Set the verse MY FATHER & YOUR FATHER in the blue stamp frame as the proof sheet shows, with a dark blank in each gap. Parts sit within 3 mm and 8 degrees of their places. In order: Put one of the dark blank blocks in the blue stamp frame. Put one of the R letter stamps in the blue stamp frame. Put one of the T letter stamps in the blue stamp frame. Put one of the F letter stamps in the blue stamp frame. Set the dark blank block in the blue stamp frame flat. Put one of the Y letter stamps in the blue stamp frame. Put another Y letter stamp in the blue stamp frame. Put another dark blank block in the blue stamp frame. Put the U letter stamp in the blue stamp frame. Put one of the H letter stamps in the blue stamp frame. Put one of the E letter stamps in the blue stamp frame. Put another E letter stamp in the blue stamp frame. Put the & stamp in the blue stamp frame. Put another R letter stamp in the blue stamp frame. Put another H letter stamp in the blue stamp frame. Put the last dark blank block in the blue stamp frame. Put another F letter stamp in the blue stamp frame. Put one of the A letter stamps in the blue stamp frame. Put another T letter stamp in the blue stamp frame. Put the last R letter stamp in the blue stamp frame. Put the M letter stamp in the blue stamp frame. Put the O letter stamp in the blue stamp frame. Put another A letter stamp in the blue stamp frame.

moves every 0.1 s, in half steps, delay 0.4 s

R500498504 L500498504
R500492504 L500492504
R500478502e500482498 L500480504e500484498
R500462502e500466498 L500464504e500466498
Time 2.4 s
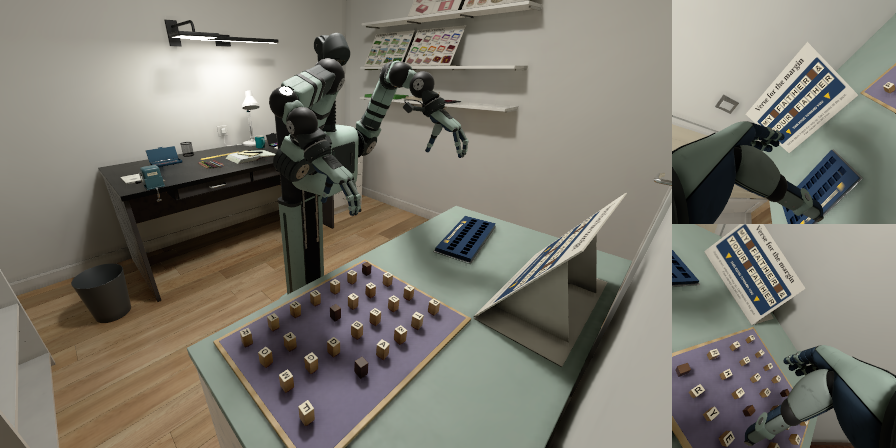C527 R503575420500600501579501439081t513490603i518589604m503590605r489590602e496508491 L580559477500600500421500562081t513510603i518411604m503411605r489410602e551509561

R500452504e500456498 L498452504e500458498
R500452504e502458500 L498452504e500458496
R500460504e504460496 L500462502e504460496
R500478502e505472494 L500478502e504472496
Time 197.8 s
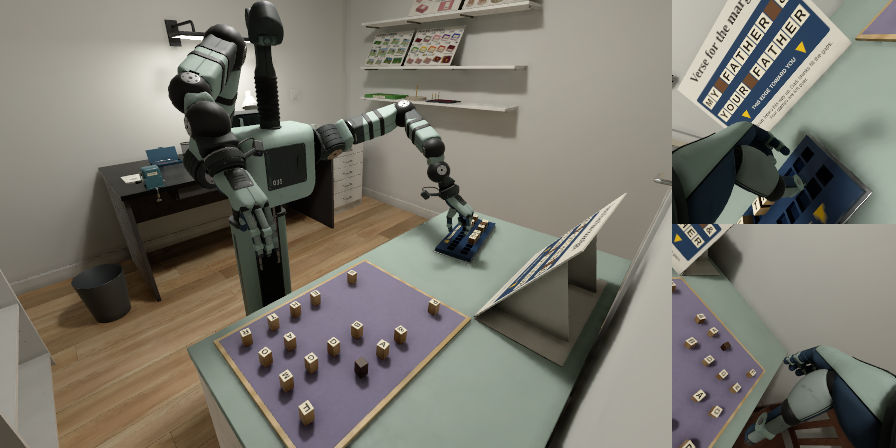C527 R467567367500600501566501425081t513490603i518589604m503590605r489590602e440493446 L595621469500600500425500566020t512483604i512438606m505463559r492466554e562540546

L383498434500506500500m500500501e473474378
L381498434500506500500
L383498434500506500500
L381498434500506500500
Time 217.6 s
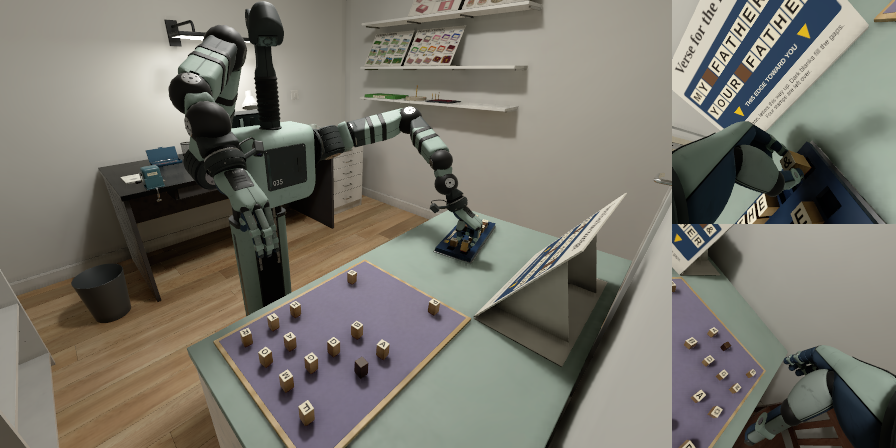C527 R467567367500600501566501425081t513490603i518589604m503590605r489590602e440493446 L604629465500600500421500561007t513475604i513448605m506462552r492464546e565545537

L498502500500494498500
L498506500500492496500
L498508502
L498506502
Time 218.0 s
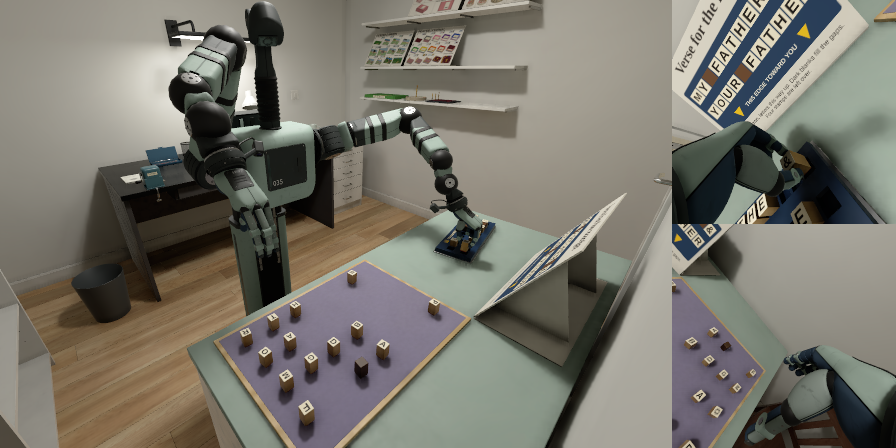C527 R467567367500600501566501425081t513490603i518589604m503590605r489590602e440493446 L604629465500600500421500561007t513474604i514448605m506462552r492464546e565545537

L498506502
L498506500
L498506500
L498508500
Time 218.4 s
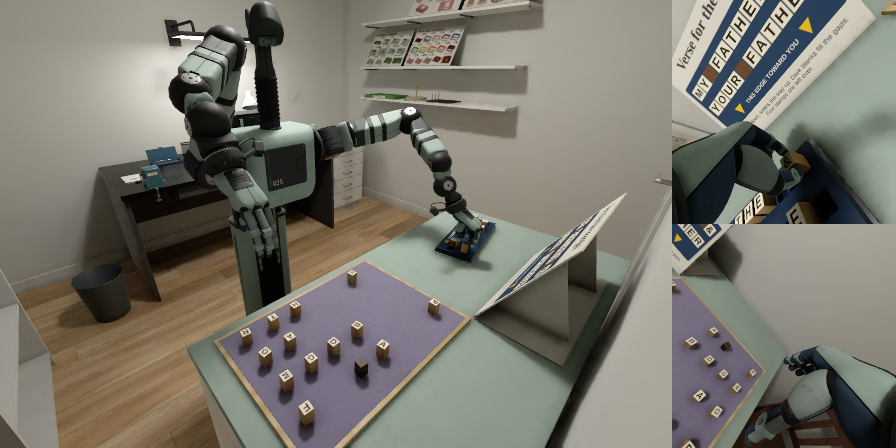C527 R467567366500600501566501425081t513490603i518589604m503590605r489590602e440493446 L604630465501600501418501558007t513474604i514448605m506462552r492464546e565545536

L498508500
L498504500
hold
hold
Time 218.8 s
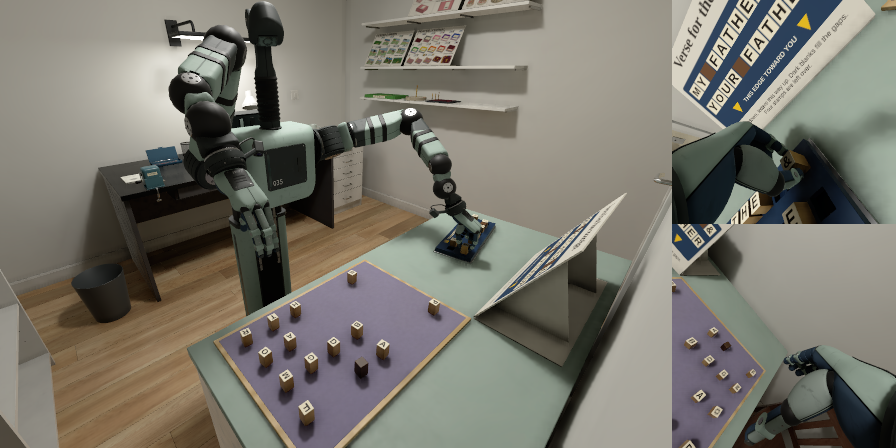C527 R467567367500600501566501425081t513490603i518589604m503590605r489590602e440493446 L605632465501600501418501558007t513474604i514448605m506462552r492464546e565546536

L496500500t502487497i502513496
Lt500495499i500505499
L498500502t500500499i499500500
Lt500501500i500499500
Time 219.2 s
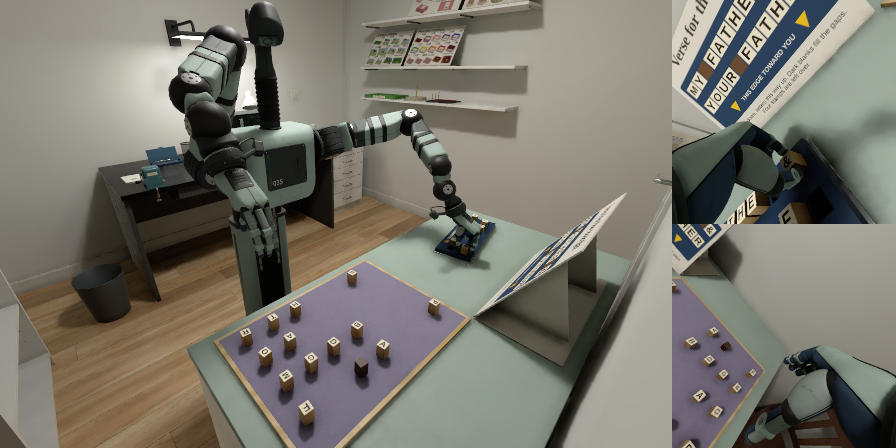C527 R467567367500600501566501425081t513490603i518589604m503590605r489590602e440493446 L605633465501600501418501558007t513474604i514448605m506462552r492464546e565546535

L498496502
L498492500t500501500i500499500
L496484500t500502500i500498500
L496474500t500504500i500496500
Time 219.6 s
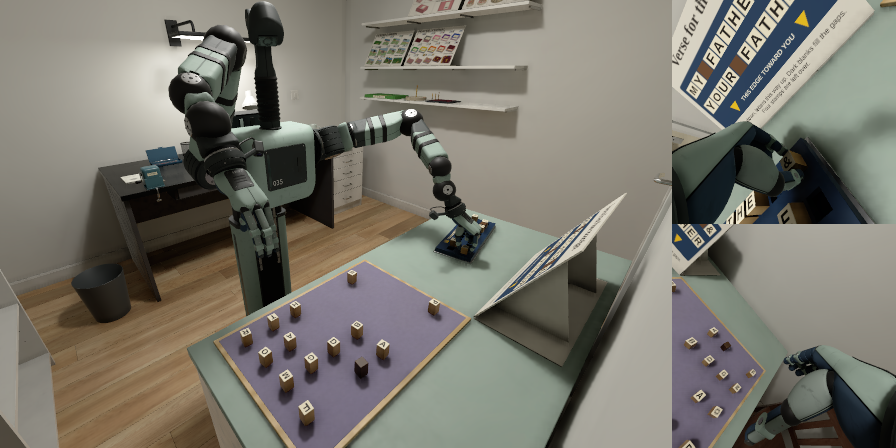C527 R467567367500600501566501425081t513490603i518589604m503590605r489590602e440493446 L605634465501600501418501558009t513476604i513446606m506462552r492464546e565546535

L490462503500494500500t500503500m500500502r500501501
L477454503500486500500t501500500i500499500m500501505r500501504
L461456504500476500500t500503500i499497500r500502506
L447466504502468500500t500504500i499496500m499500505r500501506
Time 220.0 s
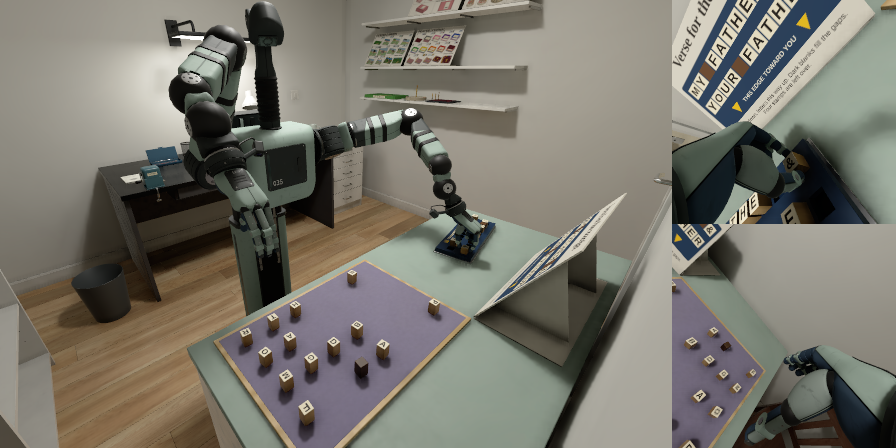C527 R468567367500600501566501425081t513490603i518589604m503590605r489590602e440493446 L604632465501600501418501558012t513478604i513444606m506462552r492464546e565546535

L441478505502464498500m499500505r500501505
L441484505500462498500e497480453
L441492507500462500500m500501503e496482445
L443496508500462500500m500500501e490472432
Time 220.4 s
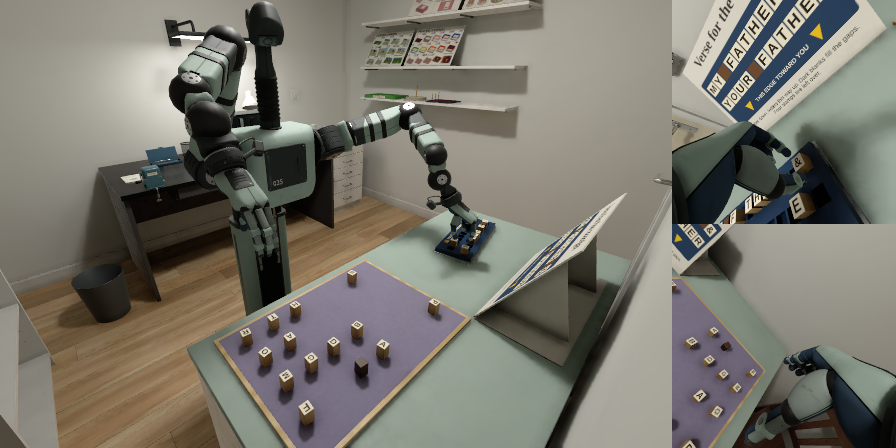C527 R467567367500600501566501425081t513490603i518589604m503590605r489590602e440493446 L599623466501600500412501547016t513481604i513441606m506463557r492466551e564541536

L443496508500462498500m500500501e481464419
L441496505500462498500e473462416
L441498505500462500500e467464418
L441498507498462500500e463468421
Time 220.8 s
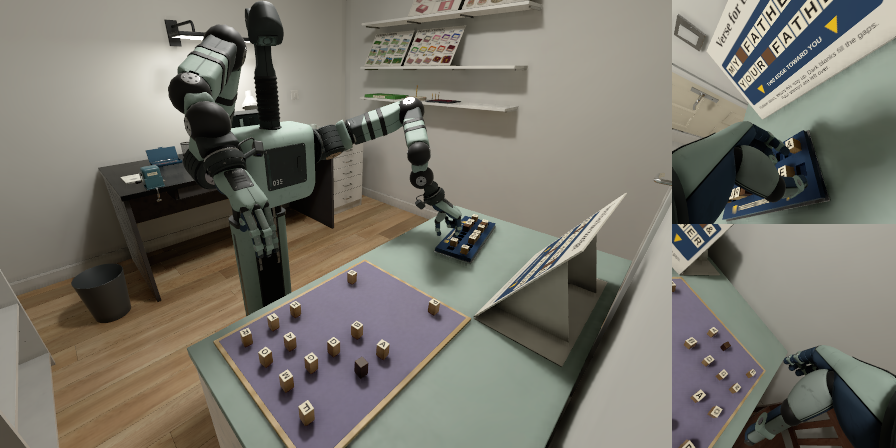C527 R467567366500600501566501425081t513490603i518589604m503590605r489590602e440493446 L587621467501600501402500522020t513483604i512437606m505464562r492466555e563536528

L443498508498460500500e458472423
L443498508500462500500e456476429
L441498507500462500500e455478435
L441498507498462500500e454482443
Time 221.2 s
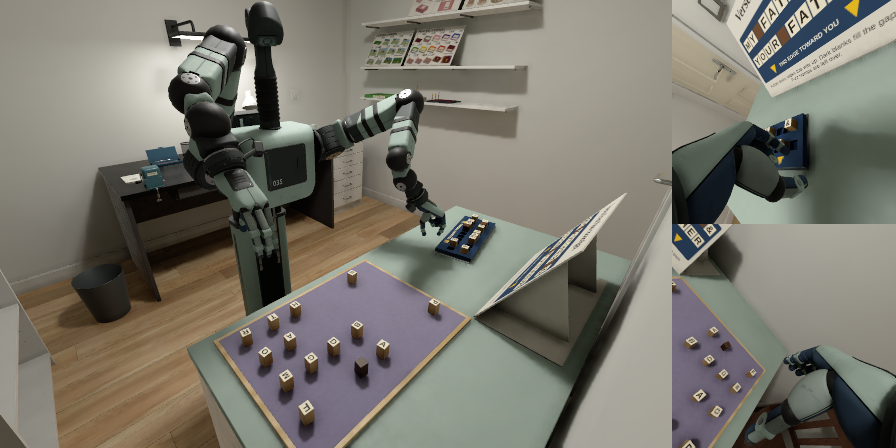C527 R467567366500600501566501425081t513490603i518589604m503590605r489590602e440493446 L576621468501600501400501498021t513484604i512437606m505464562r492466555e558529511

L443498508498462500500e453482448
L443498508500462500500e455486455
L443498508500462500500e456488459
L441500507498462502500e458488465
